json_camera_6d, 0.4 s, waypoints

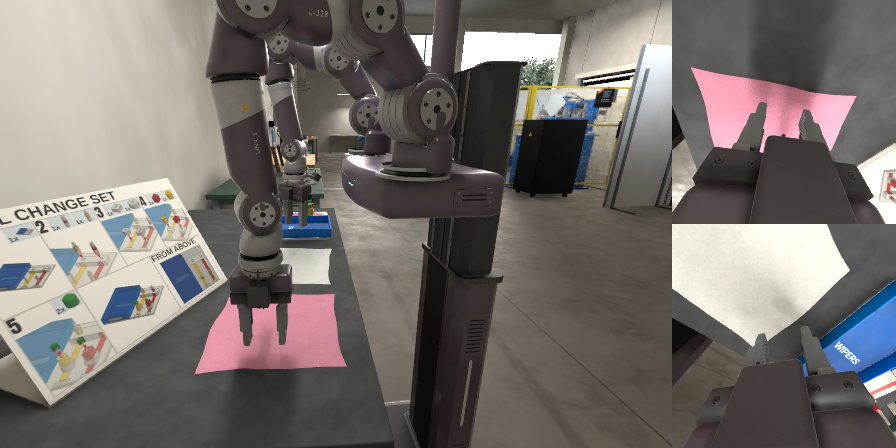R -127 -8 1028, -1 95 31, -83 -18 53, 48. L -122 192 563, -1 96 28, -100 1 -7, 48. Base. Camera 1236, 1 -96 -29
{"right": {"position": [-0.127, -0.008, 1.028], "rotation": [-0.556, 0.250, -0.792, -0.831, -0.181, 0.526], "gripper": 0.048}, "left": {"position": [-0.122, 0.192, 0.563], "rotation": [0.066, 0.283, -0.957, -0.998, 0.008, -0.067], "gripper": 0.048}, "base": [0.000, 0.000, 0.000]}

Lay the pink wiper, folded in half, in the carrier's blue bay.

{"right": {"position": [-0.130, 0.072, 0.897], "rotation": [-0.256, 0.277, -0.926, -0.967, -0.085, 0.242], "gripper": 0.048}, "left": {"position": [-0.122, 0.192, 0.562], "rotation": [0.066, 0.284, -0.957, -0.998, 0.007, -0.067], "gripper": 0.048}, "base": [0.000, 0.000, 0.000]}
